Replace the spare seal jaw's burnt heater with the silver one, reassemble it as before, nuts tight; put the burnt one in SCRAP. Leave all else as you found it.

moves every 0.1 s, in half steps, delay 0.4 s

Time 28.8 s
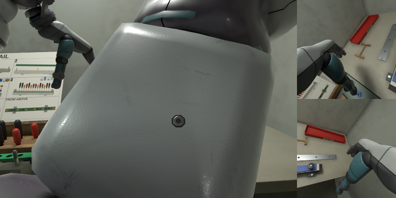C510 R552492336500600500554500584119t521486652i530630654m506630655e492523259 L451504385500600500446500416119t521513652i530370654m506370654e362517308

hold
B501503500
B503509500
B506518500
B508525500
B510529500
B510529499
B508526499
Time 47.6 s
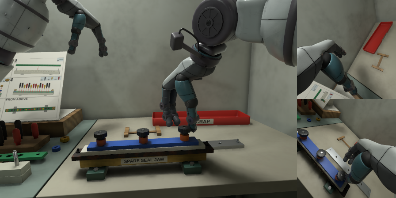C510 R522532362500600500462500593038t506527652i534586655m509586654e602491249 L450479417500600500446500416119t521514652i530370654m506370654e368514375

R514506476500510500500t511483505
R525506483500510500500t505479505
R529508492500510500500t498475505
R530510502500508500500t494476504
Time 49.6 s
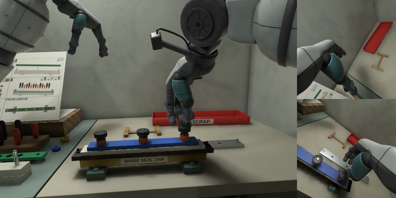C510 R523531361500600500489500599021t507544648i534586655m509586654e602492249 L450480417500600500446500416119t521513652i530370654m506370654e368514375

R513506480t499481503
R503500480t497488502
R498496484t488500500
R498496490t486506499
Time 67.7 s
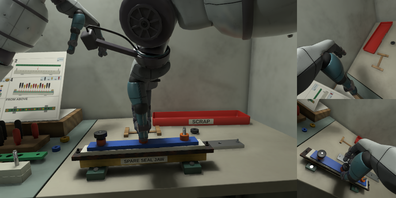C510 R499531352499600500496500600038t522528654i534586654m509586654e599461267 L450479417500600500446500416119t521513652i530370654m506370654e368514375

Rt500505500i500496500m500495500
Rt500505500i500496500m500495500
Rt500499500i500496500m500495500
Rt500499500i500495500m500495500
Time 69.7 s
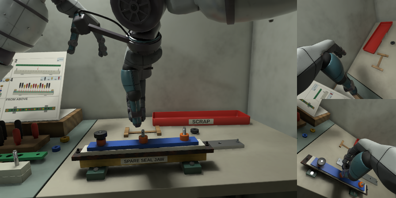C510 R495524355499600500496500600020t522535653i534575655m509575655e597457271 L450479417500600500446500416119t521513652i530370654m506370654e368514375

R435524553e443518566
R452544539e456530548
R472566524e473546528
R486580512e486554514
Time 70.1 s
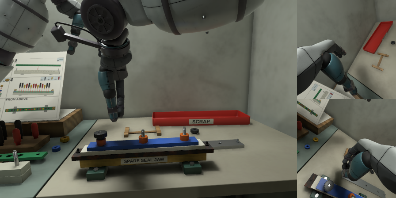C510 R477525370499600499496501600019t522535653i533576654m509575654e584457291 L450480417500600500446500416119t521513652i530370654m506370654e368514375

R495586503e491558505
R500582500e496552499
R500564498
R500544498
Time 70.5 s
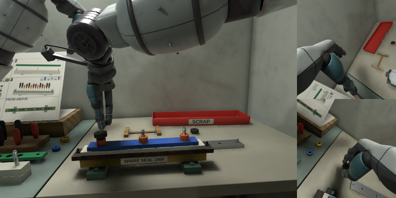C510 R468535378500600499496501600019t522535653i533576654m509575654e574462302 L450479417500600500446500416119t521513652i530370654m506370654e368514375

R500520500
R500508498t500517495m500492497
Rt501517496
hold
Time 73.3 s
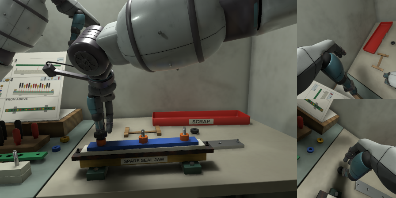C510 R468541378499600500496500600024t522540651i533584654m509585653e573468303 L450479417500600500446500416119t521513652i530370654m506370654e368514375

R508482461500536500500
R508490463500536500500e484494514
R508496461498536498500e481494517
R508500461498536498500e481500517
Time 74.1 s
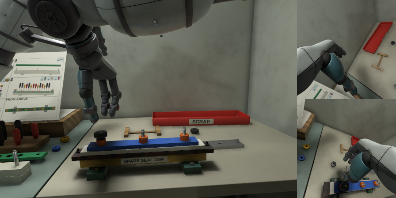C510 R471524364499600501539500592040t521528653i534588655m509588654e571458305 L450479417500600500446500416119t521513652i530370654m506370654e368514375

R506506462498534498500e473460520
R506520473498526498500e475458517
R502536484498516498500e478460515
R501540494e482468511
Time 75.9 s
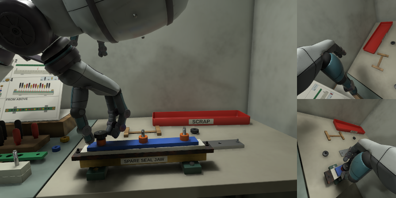C510 R474533351500600500574500567037t521529653i534586655m509587654e561448312 L450479417500600500446500416119t521513652i530370654m506370654e368514376

Ri500495500m500495500
Ri500494500m500495500
Ri500499500m500495500
Rm500495500
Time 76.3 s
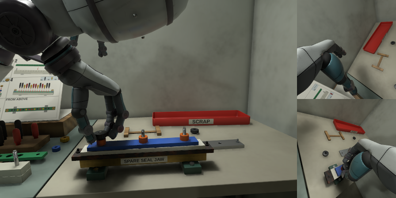C510 R474533351500600500574500567026t521533653i534579655m509580654e561448312 L450479417500600500446500416119t521513652i530370654m506370654e368514376

Rt501512498i499493498m500496498
Rt503528492i497485495m499489494
Rt505541485i496478492m498482490
R500500500500494500500t504537486i496480492m499483491
R500500500500476500500t504530490i497483494m500487494
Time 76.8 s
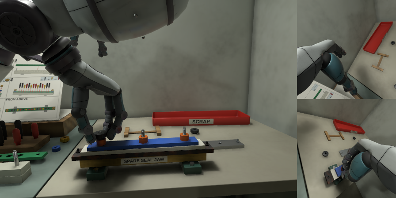C510 R474533351500600500574500567021t521532653i534575655m509574655e562448312 L450479417500600500446500416119t521513652i530370654m506370654e368514376

R500500502498456500500t503528491i497484494m500489495
R500500502498436502500t503529490i497483493m499488494e550474453
R500502502500422502500
R500502500500418502500t504533488i496482493m500486493e565480433
R500500500500416502500t505537485i496480492m500484492
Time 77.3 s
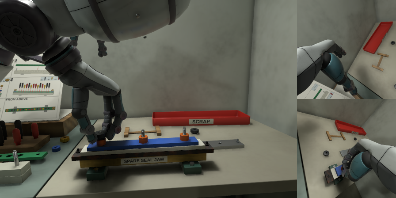C510 R474533351500600500569500572018t521535653i534574655m509572654e563447310 L450479417500600500446500416119t521513652i530370654m506370654e368514376

R500502502500416502500t506539484i495478491m499483491e561484428
R498502500499416504500
R498502500498416502500e532470448
R500504502498420502500e518452462
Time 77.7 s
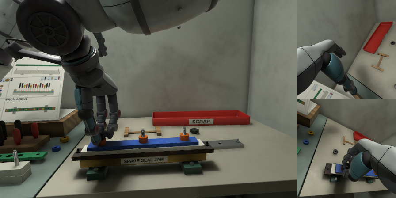C510 R474533351501600500524500597017t520535653i534574655m508572654e574443300 L450479417500600500446500416119t521513652i530370654m506370654e368514375

R500504500498434502500
R502504502499452504500e491450491
R502504502500474502500
Rt504539484m501485492
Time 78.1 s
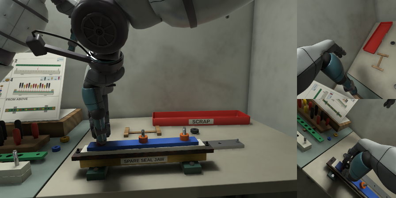C510 R473533351501600500471500596017t521536653i533574655m507572653e584438287 L450479417500600500446500416119t521513652i530370654m506370654e368514376

hold
hold
R500504502498500500500t502527491i498484494m499489495
R499504504t500507499i500496499m499497499
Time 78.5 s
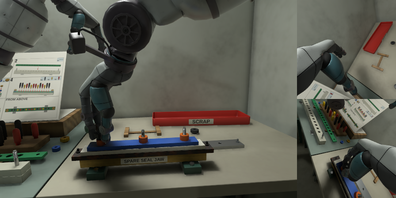C510 R473532352500600501433499574017t522536653i533575655m507571653e583428285 L450479417500600500446500416119t521513652i530370654m506370654e368514375

R495502509t500499500i500501500m499500500
R491500517
R494500525500504500500i499502500m500501500
R495500532500508500500t500504499i499502500m500502500
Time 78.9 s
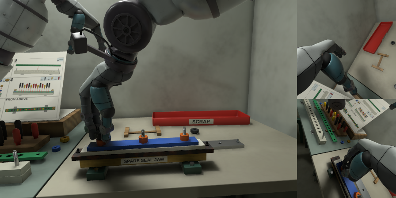C510 R473532352500600501433499574018t522535653i533575655m509573653e582427285 L450479417500600500446500416119t521513652i530370654m506370654e368514375

R495500532500508500500t500505498i500504500m500504500
R492500529500508502500t500506498i500509500m500510500
R484500524500510502500i501509500m500511501
R479500517500510500500t504508499
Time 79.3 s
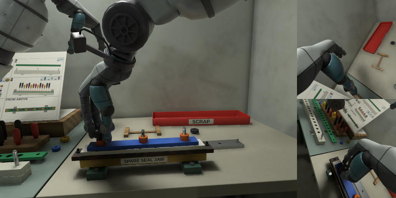C510 R472532353500600500433500574026t522527654i533575655m508572653e581427287 L450479416500600500446500416119t521513652i530370654m506370654e368514375

R475498506500510500500t507510500m501504501
R474498496502510500500t509510500
R476500486500510500500t512508500
R479502479500510500500t515504501
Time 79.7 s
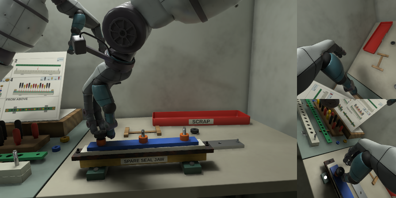C510 R472532360500600500437500578040t516523653i533584655m508582654e579429290 L450479417500600500446500416119t521513652i530370654m506370654e368514375

R486502472500512500500t515496502
R499502469500512500500t513489503
R514504474500510502500t507483504e517512484
R523506483500510502500t501482503e519506481
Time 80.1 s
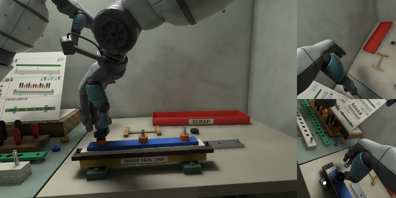C510 R469532361500600500441500581032t513533651i534586655m509586655e578431292 L450480417500600500446500416119t521513652i530370654m506370654e368514375

R527506492500510500500t496482503
R528504502500510500500t491486502
R525500512500508500500t489491501
R521500519500508500500t488498500
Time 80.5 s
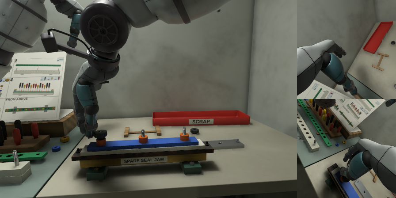C510 R467531356500600500446500584026t533539651i534586655m509586655e579433291 L449479417500600500446500416119t521513652i530370654m506370654e368514375

R513500524500508500500t490503499
R504500525500510500500t491507499
R494500523500510500500t494510499
R487500520500508500500t498513499
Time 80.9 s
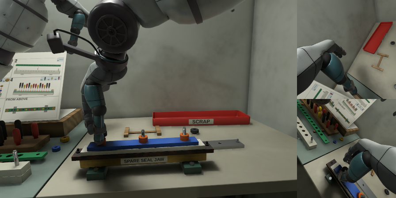C510 R472532355500600500452500588047t530518655i534586655m509586655e582434288 L450479417500600500446500416119t521513652i530370654m506370654e368514375

R480500513500508500500t502514499
R477498505500510500500t506514499e483500522
R475498494500510500500t511512499
R476498486500510500500t515509500
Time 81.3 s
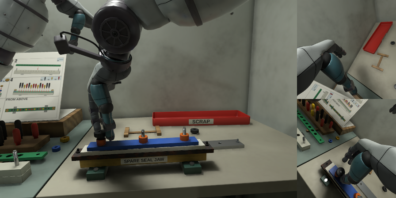C510 R473532360499600500457500591049t516517654i534586655m509586655e582435289 L450479417500600500446500416119t521514652i530370654m506370654e368514375

R481500477500510500500t516502501
R490502470500512500500t515494502
R502504470500512500500t511486503
R516506476500510500500t506481504
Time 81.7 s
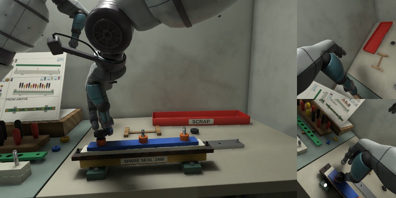C510 R471532362500600500462500592033t510533651i534586655m509586655e579435292 L450479417500600500446500416119t521513652i530370654m506370654e368514375

R525506483498510500500t499478504
R529506492498510500500t495478504e510500485
R530504504500510500500t489484502e515498484
R526502514500508500500t488492501e512498488
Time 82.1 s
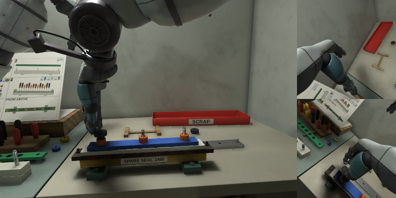C510 R468531358500600500468500595021t529545649i534586655m509586655e579436293 L449479417500600500446500416119t521514652i530370654m506370654e368514375

R517500521500508500500t490499500e505500497
R509500524500508500500t490505500e495498505
R500500524500508500500t493509499
R492500523500510500500t496513499
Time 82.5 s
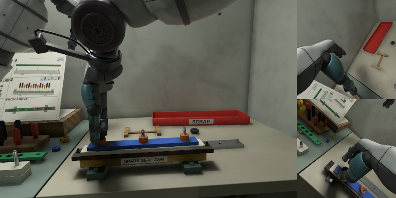C510 R472531355500600500473500596044t534522654i534586655m509586655e581437290 L450479417500600500446500416119t521513652i530370654m506370654e368514375

R483500516500510500500t500515499
R478500509500510500500t506516499
R475498502502510500500t511516500
R475498492500510500500t515512500
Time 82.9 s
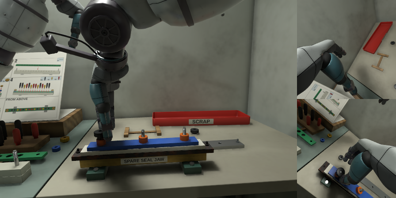C510 R475531359500600500479500598051t517514654i534586655m509586655e581436290 L450479417500600500446500416119t521513652i530370654m506370654e368514375

R476500482500510500500t517508501
R482502475500512500500t518498502
R494504471500512500500t516489503
R506506471500510500500t511482504e500500498
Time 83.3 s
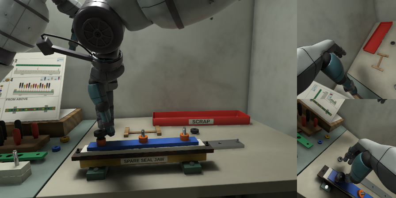C510 R473531362500600500484500599037t507528651i534586655m509586655e578437294 L450479417500600500446500416119t521513652i530370654m506370654e368514375

R517506478500510500500t504479504
R524504485500510500500t497479503
R520502487t492486502
R513502484t490493501
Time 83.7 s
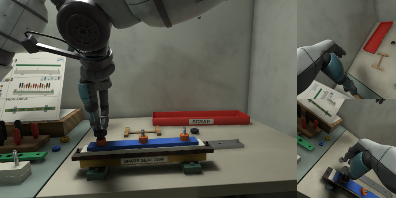C510 R470530359500600500489500599018t524547649i534586655m509586655e577438296 L449480417500600500446500416119t521513652i530370654m506370654e368514375

R503500482t493498500
R498498484t494506499
R498496490t495509499
Rt497509500
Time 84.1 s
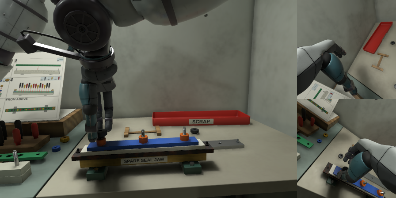C510 R473531355500600500496500600044t532522654i534586655m509586655e579438294 L450479417500600500446500416119t521513652i530370654m506370654e368514375

Rt499505500
hold
Rt500502500i500497500m500498500
Rt500505500i500494500m500495500
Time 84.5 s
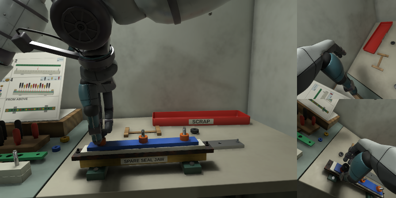C510 R474531351500600500496500600041t522525653i534586655m509586655e580438293 L450479417500600500446500416119t521513652i530370654m506370654e368514375

Rt500505500i500494500m500495500
Rt500505500i500494500m500495500
Rt500500499i500494500m500495500
Ri500494500m500495500
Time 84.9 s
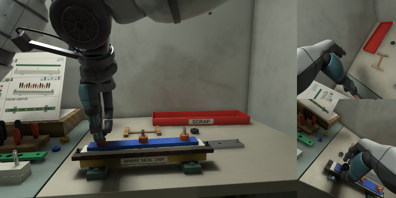C510 R474531351500600500496500600036t522529653i534586655m509586655e580438293 L450479417500600500446500416119t521513652i530370654m506370654e368514375

Ri500499500m500495500
Ri500500499m500495500
Rt500501500i500497499m500499499
Rt500507499i499493498m500498498
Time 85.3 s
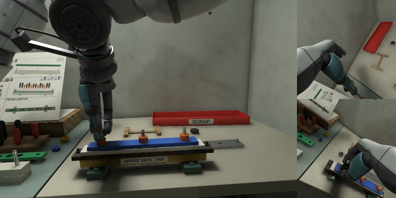C510 R474531351500600500496500600025t522533654i534579655m509580655e580438293 L450479417500600500446500416119t521513652i530370654m506370654e368514375

Rt501511498i499492498m499496498
Rt501512497m499495498
R500498500t501512497i499493498
R500484500t501513497i498492498m500495498
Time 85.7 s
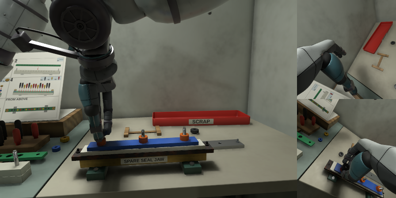C510 R474531351500600500496500600024t522532653i534577655m509575655e580438293 L450479417500600500446500416119t521513652i530370654m506370654e368514375

R500470502e501474492
R495468509e492470499
R489476523t501514497i499491497m500494498
R475488543t501516497i499490497
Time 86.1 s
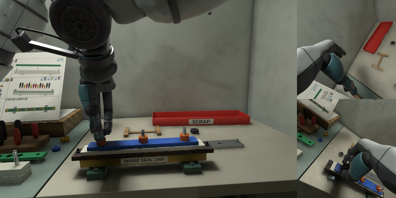C510 R474531351500600500496500600020t522534653i534575655m509574654e580438293 L450479417500600500446500416119t521513652i530370654m506370654e368514375

R464494563t501517496m500493497e461498543
R454500578i498490497e447502555
R450502588e441504558
R451510586e443516556
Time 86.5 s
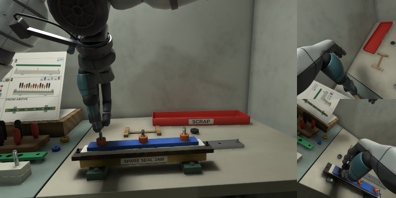C510 R473526352500600500496500600020t522534653i534575655m509574654e578433293 L450479417500600500446500416119t521513652i530370654m506370654e368514375

R456518576e446520551
R467538558e457534542
R478554541e469544534
R489572523e484552526
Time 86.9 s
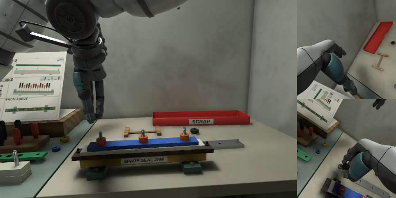C510 R464525369500600499496501600020t521534653i535574655m509574654e568433303 L450479417500600500446500416119t521513652i530370654m506370654e368514375

R495580509e489558519
R498580502e492558515
R500574498e497554510
R500554498e497536506
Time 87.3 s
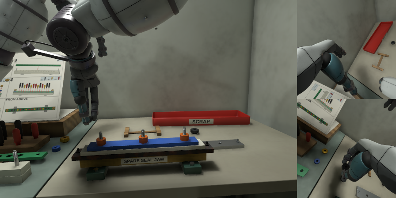C510 R456532382500600499496501600020t521534653i534574655m509574654e558440312 L450479417500600500446500416119t521513652i530370654m506370654e368514375

R500534498
R500516500
hold
hold
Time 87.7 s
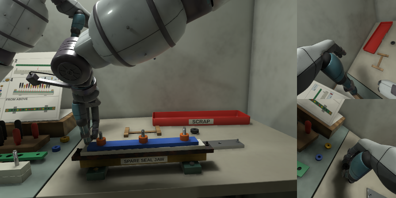C510 R455546383500600499496501600020t521534653i534574655m509574654e556451316 L450479417500600500446500416119t521513652i530370654m506370654e368514375

hold
Rt501509498i499495499m500497499
Rt500501500i500501500m500499500
Rt500499500m500501500
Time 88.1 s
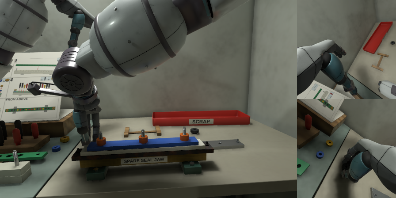C510 R455552383500600500496500600019t521534653i534574655m509574654e556454316 L450479417500600500446500416119t521513652i530370654m506370654e368514375

hold
Rt500499500i500501500m500501499
Rt500499500i500502500m500501500
Rt500495500i500507500m500506500
Rt501493500i500512500m500511500
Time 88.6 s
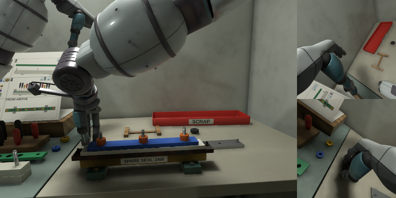C510 R455552383500600500496500600021t521533653i534575655m509574654e556454316 L450479417500600500446500416119t521513652i530370654m506370654e368514375

Ri499513500
Rt501493500i499511500m500504500
Rt501494501
Rt500501500i500503500
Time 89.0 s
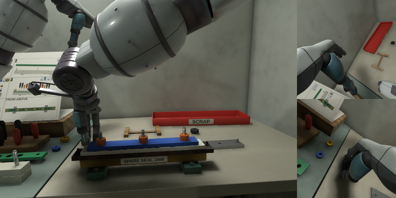C510 R455552383500600500496500600023t521532653i534576654m509576654e556454316 L450479417500600500446500416119t521513652i530370654m506370654e368514375

R500494498t500509499i500497500m499497499
R500474500t501516497i500492499m499495498
R502448500t501517497i500491499m499494498e505462493
R502426498t501512498i500494499m500495499e503444490
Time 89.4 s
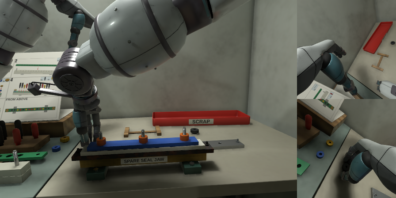C510 R455552383500600500496500600039t521527652i533588654m509586654e556454316 L450479417500600500446500416119t521513652i530370654m506370654e368514375

R505414491i500496500m500496500e511438481
R511414481t499486504i501504502m501506503e516438476
R521424467
R530446446
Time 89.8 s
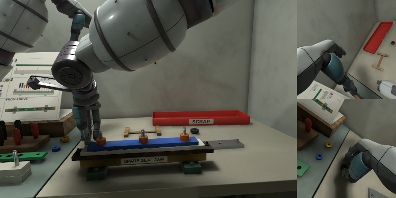C510 R455547383500600500496500600019t522541650i533582653m508581652e557450315 L450479417500600500446500416119t521513652i530370654m506370654e368514375

R541464429i500502500e550472451
R549480416t500499500e555476444
R550492412e557486442
R547498416e553492443
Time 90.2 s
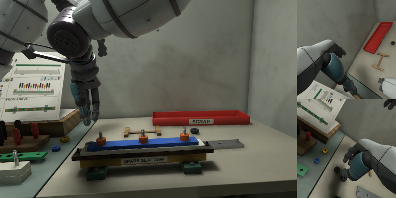C510 R457531380500600500496500600022t522539652i534582654m509582654e561438310 L450479417500600500446500416119t521513652i530370654m506370654e368514375

R539504431e541496454
R528514452
R516528474
R506546489
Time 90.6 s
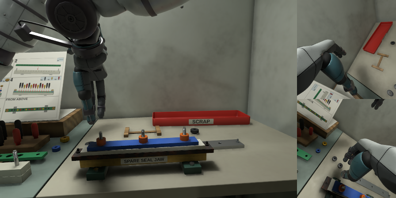C510 R467524363500600501496499600033t521532654i534585655m509585655e572433299 L450479417500600500446500416119t521513652i530370654m506370654e368514375

R500550498e500532512
R500542500e494526513
R500524500
R500512498
